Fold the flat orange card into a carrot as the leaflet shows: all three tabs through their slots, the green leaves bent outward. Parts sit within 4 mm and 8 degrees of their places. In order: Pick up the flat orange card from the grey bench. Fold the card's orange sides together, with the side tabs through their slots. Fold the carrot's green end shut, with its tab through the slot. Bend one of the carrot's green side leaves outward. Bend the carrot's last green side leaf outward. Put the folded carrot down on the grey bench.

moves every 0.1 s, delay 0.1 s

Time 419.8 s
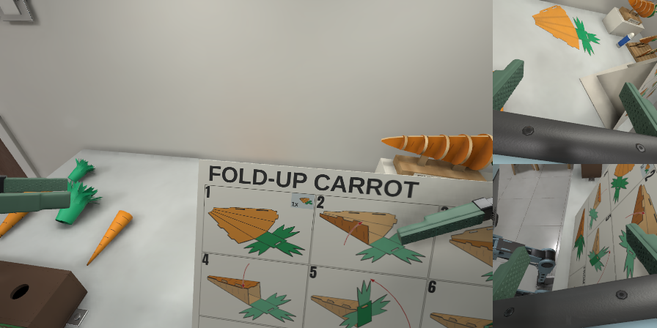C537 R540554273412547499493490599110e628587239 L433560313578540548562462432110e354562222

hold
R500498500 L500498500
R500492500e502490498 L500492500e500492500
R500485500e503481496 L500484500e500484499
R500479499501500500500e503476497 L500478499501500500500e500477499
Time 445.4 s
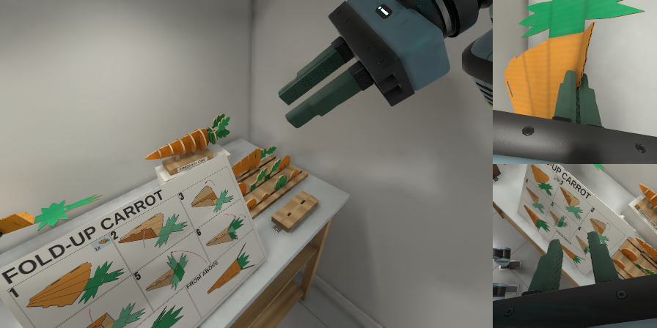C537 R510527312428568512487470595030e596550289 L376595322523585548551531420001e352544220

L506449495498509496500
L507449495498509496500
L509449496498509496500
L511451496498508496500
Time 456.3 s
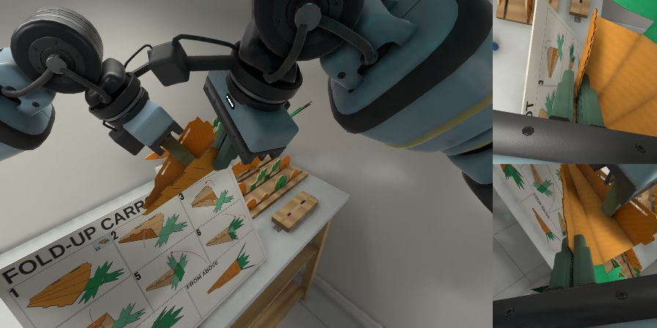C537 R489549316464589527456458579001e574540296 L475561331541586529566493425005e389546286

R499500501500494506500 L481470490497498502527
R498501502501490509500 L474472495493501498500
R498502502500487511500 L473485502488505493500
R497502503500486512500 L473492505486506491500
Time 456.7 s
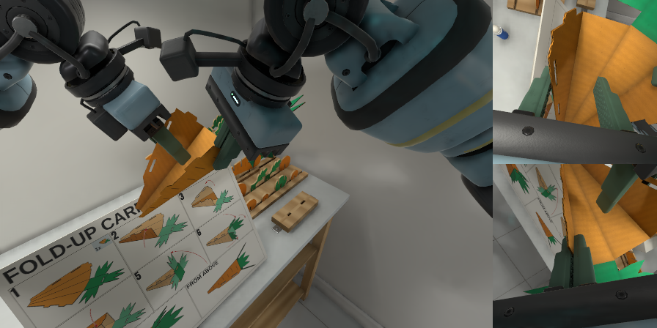C536 R489549316457587522452457576001e576543296 L469552328538589526568492427046e387541285

R497502503501486512500 L473492504486506490500
R498501502501486512500 L473489501487505489500
R498501501500487512500 L473489498487505488500
R498502502500487512500 L474491497488504488500
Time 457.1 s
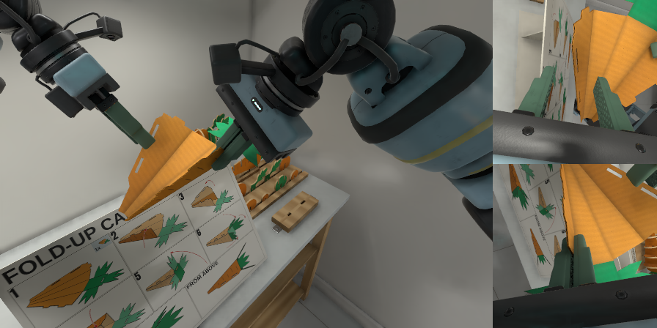C537 R487550317436576510445446564001e582556294 L456547329554584501557464426046e381544281

R497502502500487512500 L476496499489504488500
R498501501500492508500 L484507503490506487500
R499500500500497503500 L492517507492507487500
L504521507496505491500
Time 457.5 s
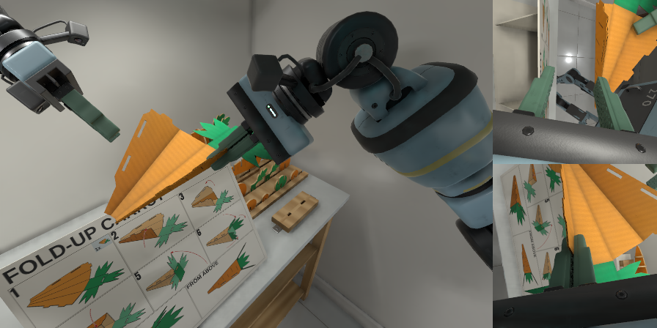C537 R487550317426567499444438555001e583562293 L447547329567573486544445429046e380548279

L512519504499502497500
L510511501500501500500
hold
hold
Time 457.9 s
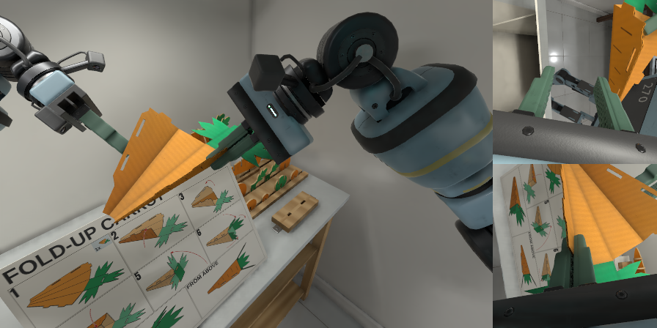C537 R487550317425567499444438555001e582562293 L450554331572566479536439429046e381554280

hold
L515511498499500500500
L529520496
L529514493498500500500
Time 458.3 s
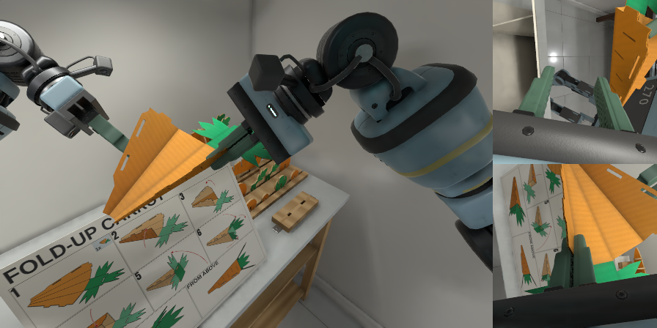C537 R487550317426567499444438555001e583562293 L456559330572566478536438430046e383556281

L521500492498501499500
L512487491498501498500
R500500500 L505478490497501497500
L505473485494502495500
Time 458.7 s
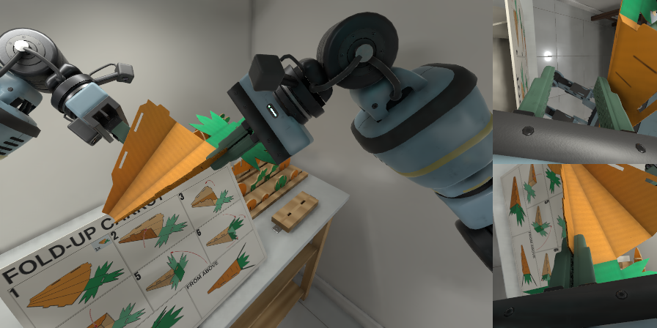C537 R487550317426567499444438555001e583562293 L462554326573563475533435432046e384556283

L508475481492504493500
L510484483490505490500
L510494487488505489500
L511498488487505489500
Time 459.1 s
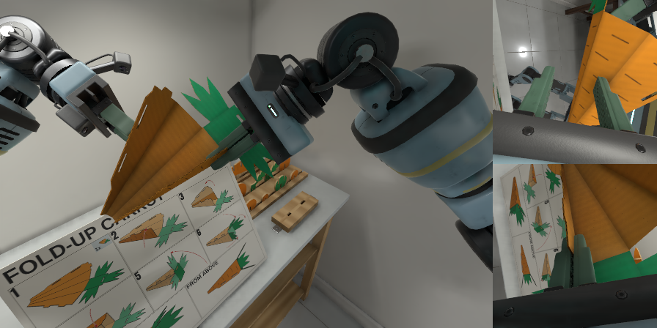C537 R487550317425567499444438555001e582562293 L466547319578551464522424439046e385556283

L513499487487505489500
L511499488490504491500e501510499
L508497489494502495507e499505498
L505496489501500501500
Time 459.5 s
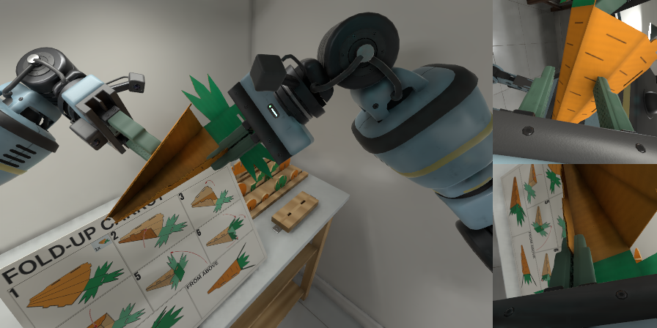C537 R487550317425567499444438555001e583562293 L470547314581533452507413451046e387562283

L504498491507498505508
L504499493508497506500
L503499494506497506504
L503499495504498505500
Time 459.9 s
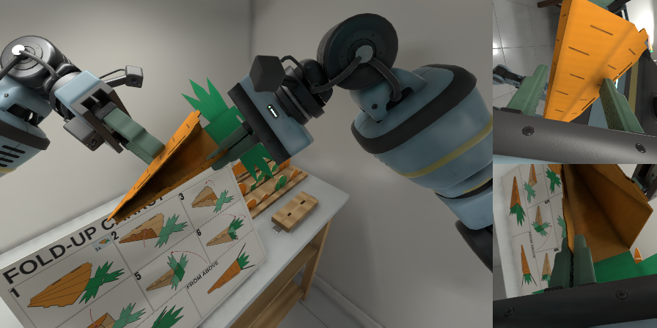C537 R487550318426567499444438555001e583562293 L472546311580542457513418445064e385560282

L503500496503498503500
L504502498503499502500
L505504499502500501495
L506505500501500501500
